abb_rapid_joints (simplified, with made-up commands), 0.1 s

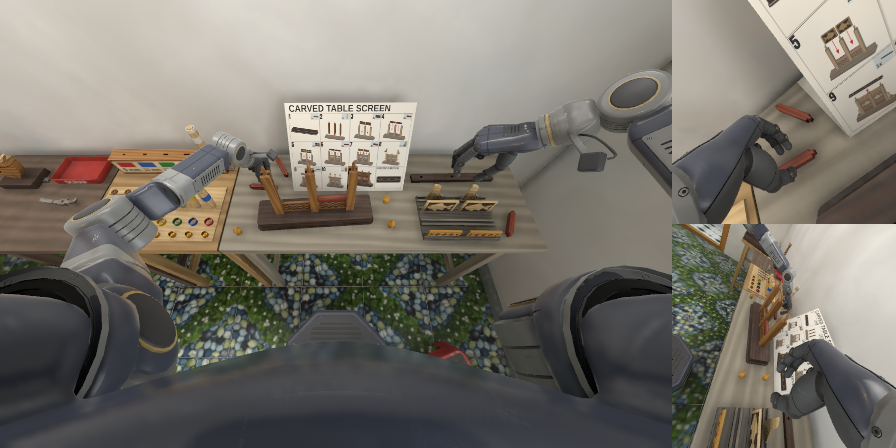R joints 80 88 -85 90 124 -73 -62, 444 -308 308, 3 9 -100, 37 92 9, 30, tips 15 24 124, 24 70 126, 6 69 126, -10 40 66, -21 39 60. L joints 39 63 -90 55 57 -47 22, 632 262 64, -14 1 -99, -99 5 14, 25, tips 15 -27 125, 24 -66 125, 6 -67 125, -10 -40 66, -22 -39 59. Torso joints 650. Base. Head 0 62. Camera 98 -1 712, 47 0 -88, 0 -100 0
T_ROB_R: MoveAbsJ [79.6,87.5,-84.7,90.0,124.1,-73.2,-61.7], v10, fine, tool0;
T_ROB_R: g_MoveTo 30.0;
T_ROB_R: Set_thumb [14.8,24.4,124.3];
T_ROB_R: Set_index [23.6,69.6,125.8];
T_ROB_R: Set_middle [6.1,69.2,125.6];
T_ROB_R: Set_ring [-9.7,39.8,65.8];
T_ROB_R: Set_little [-21.2,38.9,59.6];
T_ROB_L: MoveAbsJ [38.8,63.3,-89.9,54.8,56.9,-47.4,21.6], v10, fine, tool0;
T_ROB_L: g_MoveTo 24.7;
T_ROB_L: Set_thumb [14.6,-26.9,124.6];
T_ROB_L: Set_index [23.8,-66.4,125.5];
T_ROB_L: Set_middle [6.3,-66.8,125.2];
T_ROB_L: Set_ring [-9.8,-40.1,65.8];
T_ROB_L: Set_little [-21.6,-38.6,59.2];
Set_torso [650.2];
Set_base [0.0,0.0,0.0];
Set_head [0.0,62.0];

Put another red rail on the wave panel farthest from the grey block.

T_ROB_R: g_MoveTo 30.2;
T_ROB_R: Set_thumb [15.0,23.8,124.3];
T_ROB_R: Set_middle [6.1,69.1,125.5];
T_ROB_R: Set_ring [-9.7,39.8,65.7];
T_ROB_R: Set_little [-20.9,39.0,59.2];
T_ROB_L: MoveAbsJ [37.8,61.9,-89.8,52.5,56.5,-45.7,20.7], v100, fine, tool0;
T_ROB_L: g_MoveTo 24.9;
T_ROB_L: Set_thumb [14.4,-26.8,124.5];
T_ROB_L: Set_index [23.8,-66.5,125.5];
T_ROB_L: Set_middle [6.3,-67.1,125.2];
T_ROB_L: Set_ring [-9.8,-40.1,66.2];
T_ROB_L: Set_little [-21.4,-38.6,59.3];
Set_base [-0.1,-0.1,0.0];
